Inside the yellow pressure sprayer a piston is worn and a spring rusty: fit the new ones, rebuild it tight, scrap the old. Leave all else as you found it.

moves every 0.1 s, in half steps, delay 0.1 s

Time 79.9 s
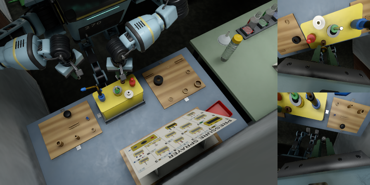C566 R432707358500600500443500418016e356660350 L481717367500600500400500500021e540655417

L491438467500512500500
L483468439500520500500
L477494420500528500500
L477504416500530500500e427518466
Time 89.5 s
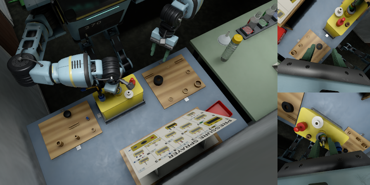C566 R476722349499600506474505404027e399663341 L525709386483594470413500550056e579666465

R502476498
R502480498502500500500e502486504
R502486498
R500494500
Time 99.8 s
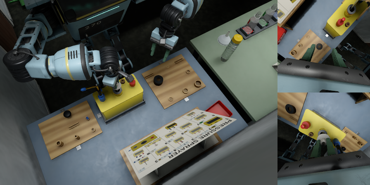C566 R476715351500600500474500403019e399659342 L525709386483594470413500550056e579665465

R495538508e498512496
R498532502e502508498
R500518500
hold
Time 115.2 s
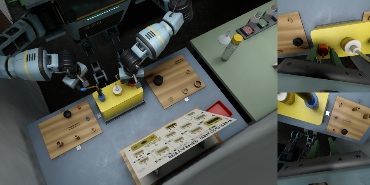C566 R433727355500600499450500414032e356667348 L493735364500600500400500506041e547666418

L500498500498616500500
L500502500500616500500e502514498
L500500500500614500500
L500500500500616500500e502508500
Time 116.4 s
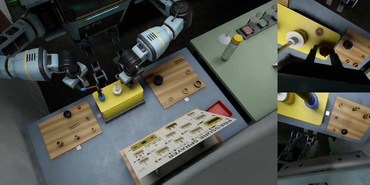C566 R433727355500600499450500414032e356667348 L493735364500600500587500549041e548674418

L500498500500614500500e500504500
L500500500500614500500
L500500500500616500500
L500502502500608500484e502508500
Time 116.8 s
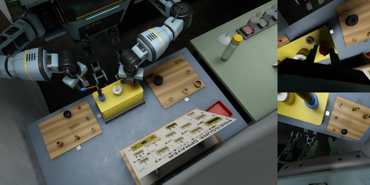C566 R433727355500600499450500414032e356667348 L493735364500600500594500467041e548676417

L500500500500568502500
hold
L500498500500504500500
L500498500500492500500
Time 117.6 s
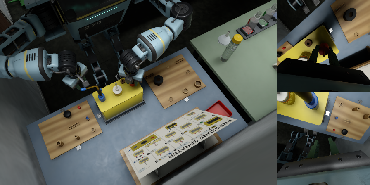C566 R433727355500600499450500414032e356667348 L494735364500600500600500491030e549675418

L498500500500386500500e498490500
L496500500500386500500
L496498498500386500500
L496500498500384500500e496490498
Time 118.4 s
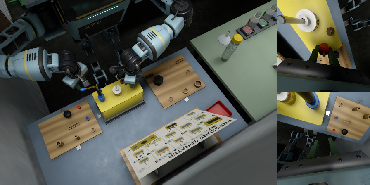C566 R433727355500600499450500414032e356667348 L494734364501600500495500600030e548671418

L494502497500384502500e496486500
L494502497502384502500
L494502495500384502500
L494504497500384502500e496490498
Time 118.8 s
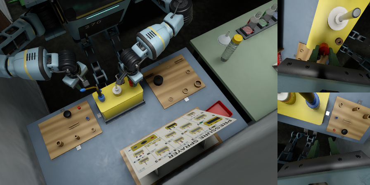C566 R433727355500600499450500414032e356666348 L494734364501600500421501562030e548669418

L494502495500384502500
L494502495500384500500e494486499
L496502494500386500500
L496502494498384500500e494480502
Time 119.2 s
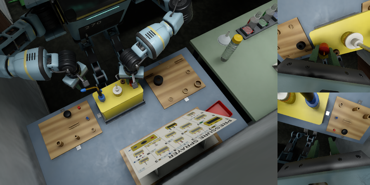C566 R433727355500600499450499414032e356667348 L494734364501600501402501481030e546665418

L496502494498384500500
L496500494498384500500
L498500494498386500500e492480501
L498500496498400500511
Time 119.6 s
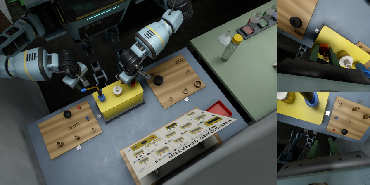C566 R433727355500600499450500414032e356667348 L493735364500600501450501414030e545662418

L498500496498478500500
L500502498498558500500e506510501
L502500500498562500500
L502500502500526500500
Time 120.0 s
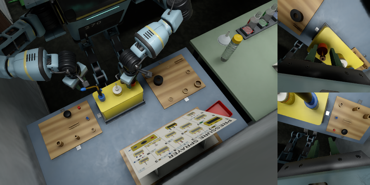C566 R433727355500600499450500414032e356667348 L493735364500600500441500419041e545662418

L500498500
hold
L498500500500506500500
L500500500500546500500
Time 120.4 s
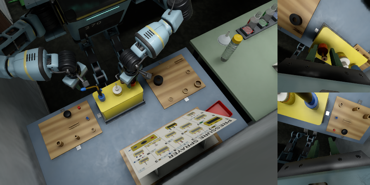C566 R433727355500600499450500414032e356667348 L493734364500600500438500422041e545662418

L500500500500590500500e506510501
L500502500500612500500
L500500500500616500500
L500502500500616502500e506516500
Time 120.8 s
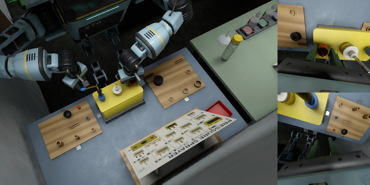C566 R433727355500600499450500414032e356667348 L493735364500600500401500484041e546666418

L502500500500616502500
L500500500500614500500
L500500500500616500500e502514498
L500500500498616500500
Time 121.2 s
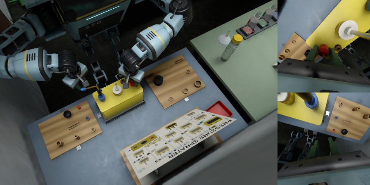C566 R433727355500600499450500414032e356667348 L493734364500600500423500564041e547669418

L500500500498616500500e504508502
L500500500500616500500
L500500500500616500500e500510498
L498502502500614500500
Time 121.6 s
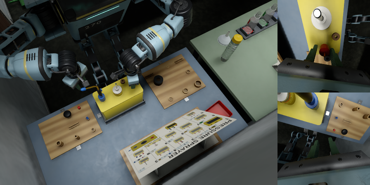C566 R433727355500600499450500414032e356667348 L493735364500600500498500600041e548672418

L500500500498616500500e502508500
L500500500500616500500
L500500500500616500500e500508498
L500500500500616502500
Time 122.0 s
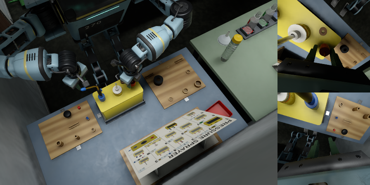C566 R433727355500600499450500414032e356667348 L493735364500600500574500567041e548674417

L500500500500616502500e502504502
L500500500498616500500
L500502500498616500500
L500504500500614500500e502508500
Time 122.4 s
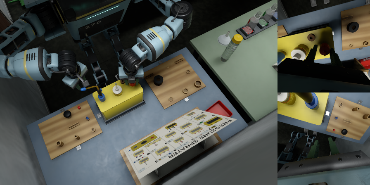C566 R433727355500600500450500414032e356667348 L493735364500600500599500488041e548676418

L500498500500608500483
L500498500500568500500
hold
L500498500500504502500
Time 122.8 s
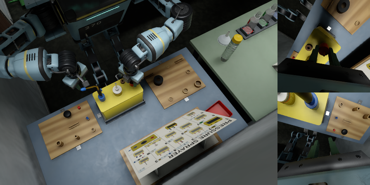C566 R433727355500600499450500414032e356667348 L493735364500600500580500440031e549676417

L500498500500492500500
L500498500500452500492
L498498500500410500500e498488500
L500498500500388500500
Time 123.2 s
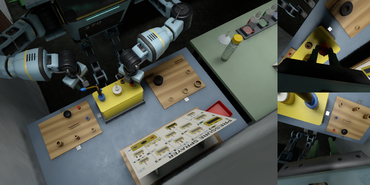C566 R433727355500600499450500414032e356667348 L493735364500600500595500470031e549676418

L498498500500384500500
L498498500500386500500e498490500
L498498500500386500500
L496500498502384500500
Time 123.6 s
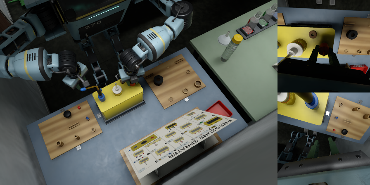C566 R433727355500600499450500414032e356667348 L494734364500600500585500552031e549674418

L496500498500384500500e496488498
L496500498500384500500
L494500499500384500500
L494500499500386500500e496492498
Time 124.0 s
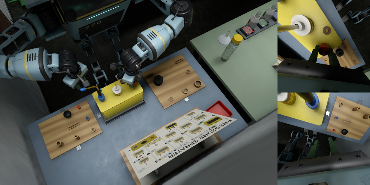C566 R433727355500600499450500414032e356667348 L494734364501600500516500599031e548672418

L494502499500386502500
L496502496500384502500e496490498
L496502496500384502500
L494502497500384500500e492486497
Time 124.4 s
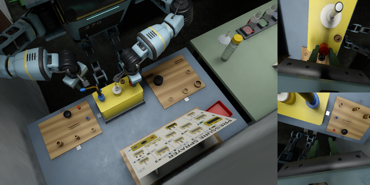C566 R433727355500600499450499414032e356667348 L494734364500600500436500577031e548669418

L494502497500386500500
L496502494500386502500e494486499
L496502494500384502500
L496502494500384500500e492486499
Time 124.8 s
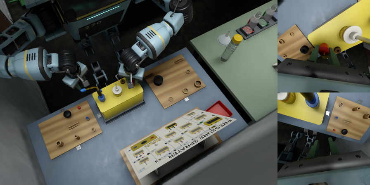C566 R433727355500600499450500414032e356667348 L494734364500600501400500503031e547666418

L496502496500384500500
L496502496498384500500e494484500
L498502496498384500500
L498500496500384500500e490476501
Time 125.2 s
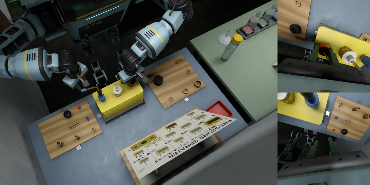C566 R433727355500600499450500414032e356667348 L493734364500600500433501426031e546663418

L498500496500392500500
L498500496498432500500
L500500496498474502500
hold
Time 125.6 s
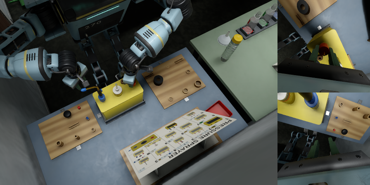C566 R433727355500600499450500414032e356667348 L493734364500600501478501402031e544660418

hold
L500498498498552500510
L500496498498600500500e506514500
L500496498498620500500
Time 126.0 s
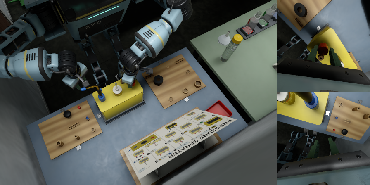C566 R433727355500600499450500414032e356667348 L493734364500600500446500416041e545662418

L500498500500622502500e506514500
L500500500500622502500
L500502500498622500500
L500504500500620500500e506518500
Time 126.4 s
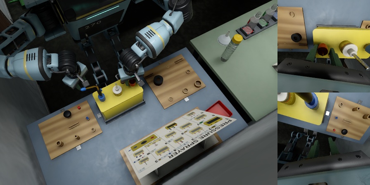C566 R433727355500600499450500414032e356667348 L493734364500600500401500490041e547666418

L500500500500622500500
L500500500500620500500e502514498
L500500500500622500500
L500500500498622500500e502508500
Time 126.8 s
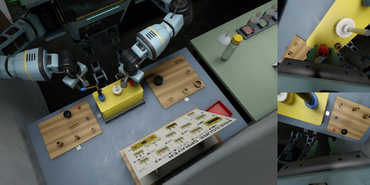C566 R433727355500600499450500414032e356667348 L493734364500600500430500572041e547669418

L500500500498620500500
L500500500500620500500
L500502502500620500500e502514498
L500500500500620500500
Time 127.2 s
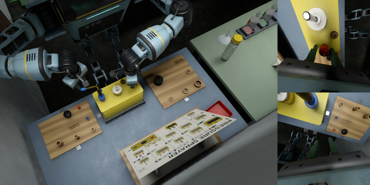C566 R433727355500600499450500414032e356667348 L493734364500600500512500599041e548672418

L500500500500618500500e502504502
L500498500500616502500
L500500500498616502500
L500504500500616500500e502510500
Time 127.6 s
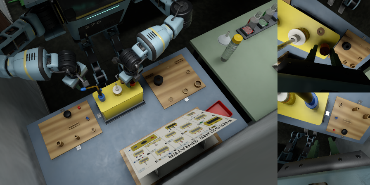C566 R433727355500600499450500414032e356667348 L493734364499600500583500555041e548674418

L500500500498616500500
L500498500500616500500
L500498500500614500484e500502500
L500500500500584500500
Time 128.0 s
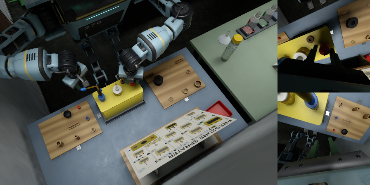C566 R433727355500600499450500414032e356667348 L493734364500600500596500474034e548675418

L500502500500540500500
hold
hold
L500500500500470500492
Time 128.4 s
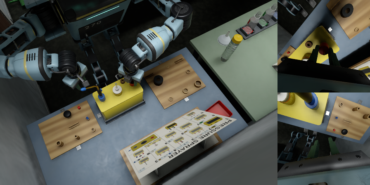C566 R433727355500600499450500414032e356667348 L493734364500600500590500457031e548675418

L500500500500424500500
L500500500500394500500e500494500
L498500500500386500500
L498500500500386500500e498488500
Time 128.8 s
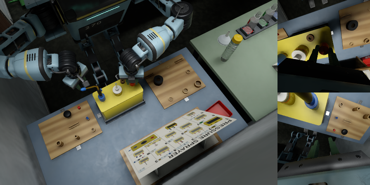C566 R433727355500600499450500414032e356667348 L494734364500600500597500523031e549675418

L496500498500384500500
L496500498500384500500
L494502499500386500500e494490497
L494502499500384500500
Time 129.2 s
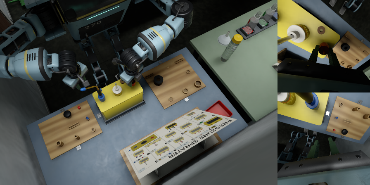C566 R433727355500600499450500414032e356667348 L494733364500600500546500589031e549672418

L494502499500382500500
L494502499500380500500e494490497
L494502497500380500500
L494502495500380500500e494488499
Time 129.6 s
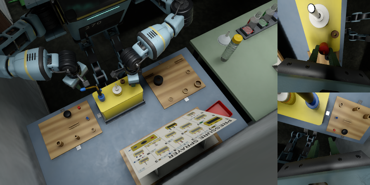C566 R433727355500600499450499414032e356667348 L494733364501600500461500592031e548670418

L494502495500378502500e492486497
L494504495500378502500
L494504495500378500500e494486499
L494504495500380500500
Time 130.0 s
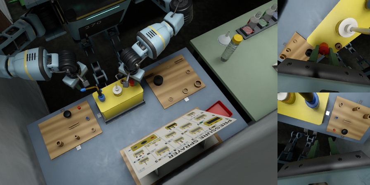C566 R433727355500600499450500414032e356667348 L494733364501600500404500527030e547667418

L496502494500380500500e494486500
L496502494498380500500
L496502494498378500500e492480501
L496502494500378500500
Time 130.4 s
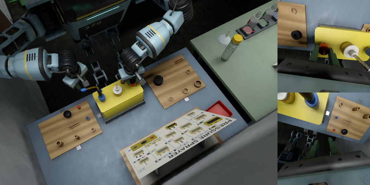C566 R433727355500600499450500414032e356667348 L494733364500600501419500441030e546663418

L498502494500380500500e490476501
L498500494498394500500
L500498496498438500500
L500496498500480500500
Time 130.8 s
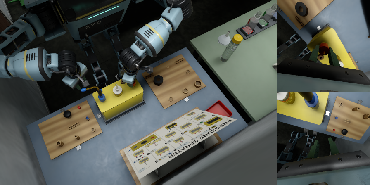C566 R433727355500600499450500414032e356667348 L493733364500600500477500403030e545660419

hold
hold
hold
R517488507500498500500 L500472498
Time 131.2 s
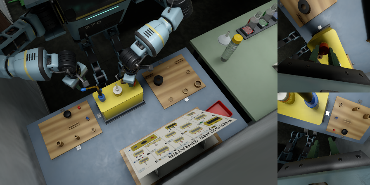C566 R433727355500600499450500414032e356667348 L493733364500600501478500402030e545660419

R537472513500494500500 L500442498
R562452523500492500500 L506420501498500500500
R581442531500490500500 L517418511
R597444532500488500500 L549442532e538468545
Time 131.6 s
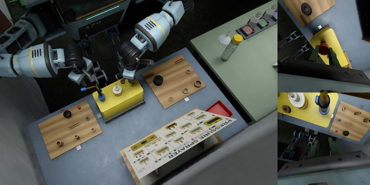C566 R445718359500600499454500411032e369660345 L495718365500600500478500402030e546653422

R605454527500488500500e614458491 L579476556e566482565
R610470523500486500500e616468496 L600496570e581494582
R616486519500484500500e618482500 L608498573e580500590
R615502513502484500500e617498504 L604500572e574510592
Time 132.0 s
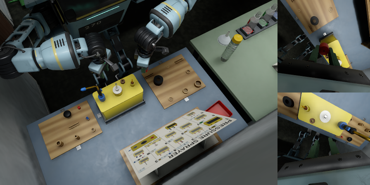C566 R469711365500600499464499407032e394654343 L514715378500600499478499402030e562651439

R613512507500484498500e611506511 L596500566e562512589
R602532496500486498500e595520510 L572502550e542510569
R583548485500490498500e575530508 L547500532
R555544481 L521498512
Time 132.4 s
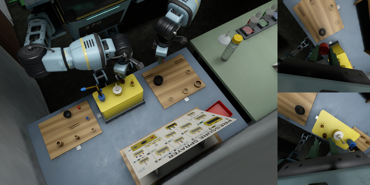C566 R490717365500600500474500404032e415657346 L531715389500600499478499402030e572653454

R527534484
R509518489 L498500500
R502506496
L500500500
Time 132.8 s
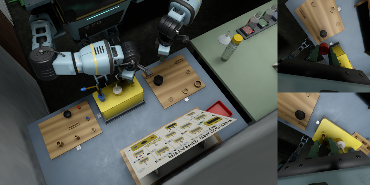C566 R494721363500600500474500403032e419660346 L531715390500600500478500402030e572653455

hold
hold
hold
R500514500
R500528502
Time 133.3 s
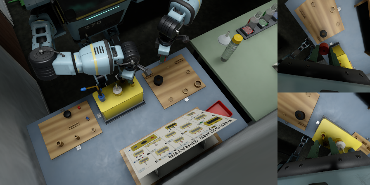C566 R494722362501600500474500403032e419661346 L531715390500600500478500402030e572653455

R498542504
R498546504
R498540502
R498526502
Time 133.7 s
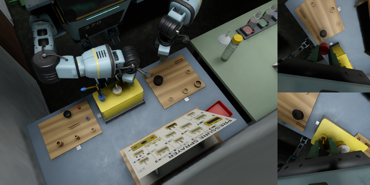C566 R494731363500600500474500403032e419665345 L531715390500600500478500402030e572653455

R498514502
hold
hold
R500500500500500500477
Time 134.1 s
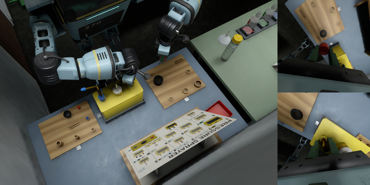C566 R494733363500600500474500403032e419666344 L531715390500600500478500402030e572653455

hold
hold
hold
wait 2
R500478500e502480506
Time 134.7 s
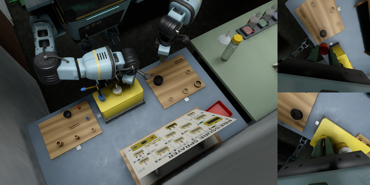C566 R494733363500600500474500403012e419666344 L531715390500600500478500402030e572653455

R502452500
R502430500
R496422500
R478434504
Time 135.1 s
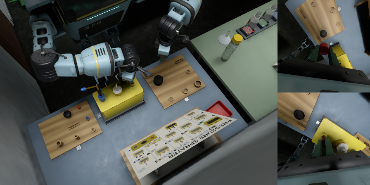C566 R494722363501600500474500403012e418659346 L531715390500600500478500402030e572653455

R461456511
R445482517
R441508517e455492492
R459540511
